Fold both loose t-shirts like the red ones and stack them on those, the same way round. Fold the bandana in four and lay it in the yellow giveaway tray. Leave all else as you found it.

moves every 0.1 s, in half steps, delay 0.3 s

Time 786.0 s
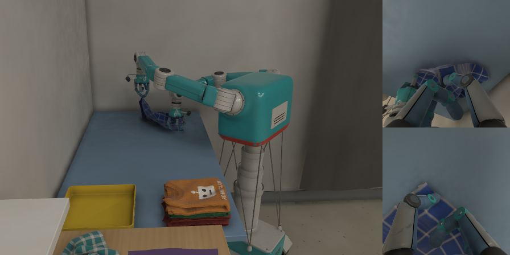C522 R488695710502599487402499478033t500477623i483500579m500523623r402500606e550629751 L439647717500600500401501513000t500503619i483500579m500491623r402500606e474606655

hold
Rt500504500m500495500
hold
hold
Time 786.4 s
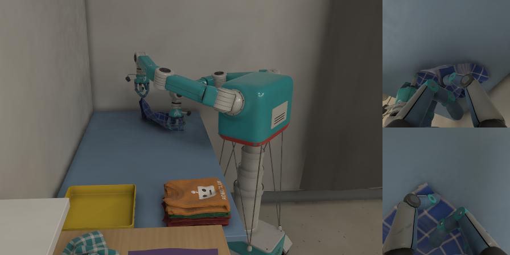C522 R489695710502599487402499478032t500478623i483500579m500523623r402500606e550629751 L439647717500600499401501513000t500503619i483500579m500491623r402500606e474606655

hold
hold
hold
hold
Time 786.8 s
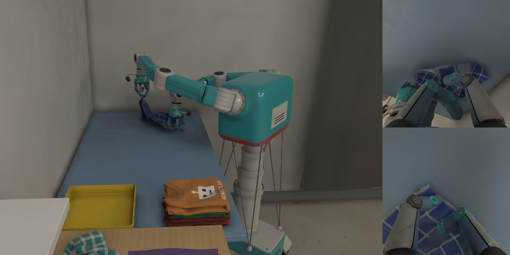C522 R489695711502599487402499478024t500482623i483500579m500519623r402500606e550629751 L439647717500600499401501513000t500503619i483500579m500491623r402500606e474606655

hold
hold
Rt500501500
hold
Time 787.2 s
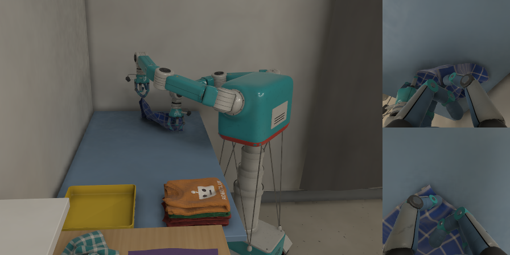C522 R489695711502599487402499478023t500482623i483500579m500518623r402500606e550629751 L439647717500600499401501513000t500503619i483500579m500491623r402500606e474606655

hold
hold
Rt500501499
hold
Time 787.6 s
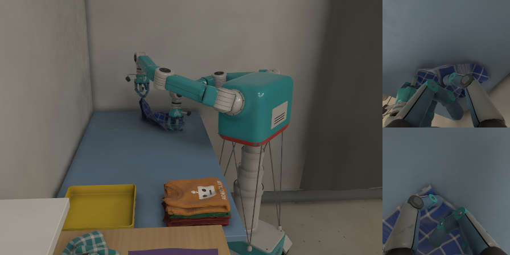C522 R489695711502599487402499478022t500483622i483500579m500518623r402500606e550629751 L439647717500600499401501513000t500503619i483500579m500491623r402500606e474606655

R502498499t500501499
Rt500501499
R502498499t500501499
hold
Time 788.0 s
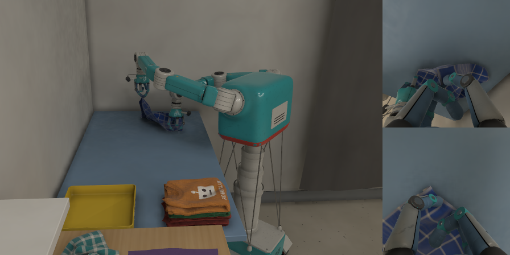C522 R489695711502599487402499478021t500484622i483500579m500518623r402500606e550629751 L439647717500600499401501513000t500503619i483500579m500491623r402500606e474606655

Rm500508500
hold
Rm500509500
hold
hold
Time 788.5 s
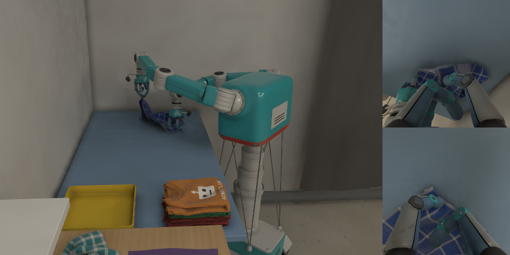C522 R489695711502599487402499478023t500485621i483500579m500521623r402500606e550629751 L439647717500600499401501513000t500503619i483500579m500491623r402500606e474606655

hold
hold
hold
hold
hold
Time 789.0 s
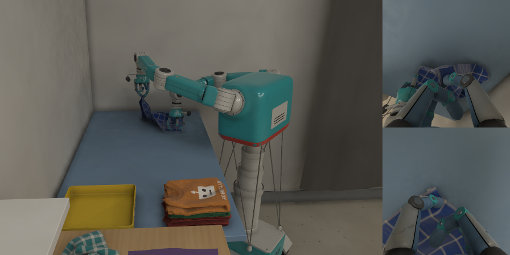C522 R489695711502599487402499478029t500485620i483500579m500528623r402500606e550629751 L439647717500600499401501513000t500503619i483500579m500491623r402500606e474606655

R502498499501500502500t500499501
R502500499500500504500
R502500499
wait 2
Rm500492501
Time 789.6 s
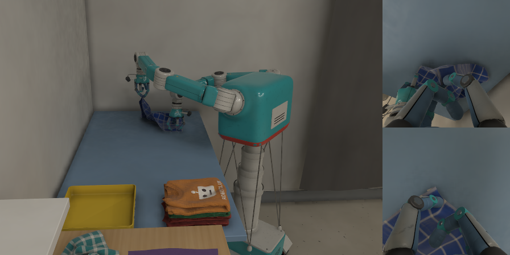C522 R489696711500599487402497478029t500485621i483500579m500528623r402500606e551629752 L439647717500600499401500513000t500503619i483500579m500491623r402500606e474606655

hold
Rm500492500
hold
hold
hold
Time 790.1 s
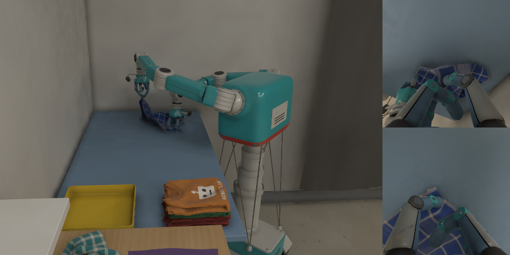C522 R489695710500599487402497478024t500484621i483500579m500522624r402500606e551629752 L439647717500600499401501513000t500503619i483500579m500491623r402500606e474606655

Rm500499500
Rt500501499
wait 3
Rt500513498m500492499
hold
Rt500512498m500492499
Rm500491498
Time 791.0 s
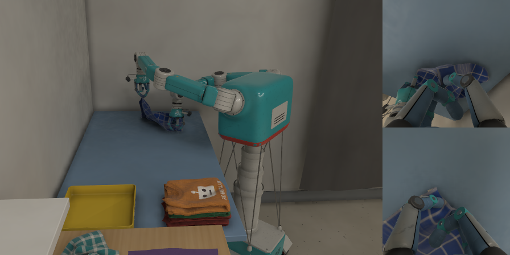C522 R489696710500599487402497478019t500486620i483500579m500518623r402500606e551629752 L439647717500600499401501513000t500503619i483500579m500491623r402500606e474606655

Rm500491497
Rm500490496
Rm500491496
hold
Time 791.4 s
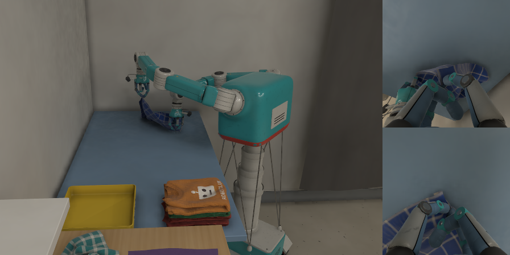C522 R489696711500599487402497478000t500498619i483500579m500510622r402500606e551630752 L439647717500600499401501513000t500503619i483500579m500491623r402500606e474606655

hold
R502482499
R503466501501500502500
R502450506503498501500
R502442512504492500500
R505440519504486500500
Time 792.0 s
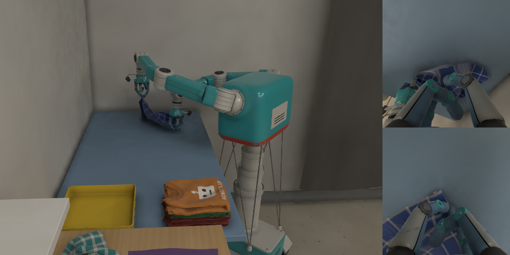C522 R489692711499599487402497478000t500497620i483500579m500509623r402500606e551628754 L438647717501600499401501513000t500503619i483500579m500491623r402500606e474606655

R508444527506482500500
R507452529509482501500
R506462526507484502500
R504478516504490500500
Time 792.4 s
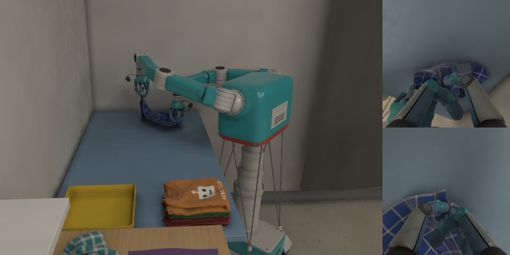C522 R489682714500600490404497471000t500497620i483500579m500509623r402500606e551622756 L439647717500600500401501513000t500503619i483500579m500491623r402500606e474606655

hold
hold
hold
hold
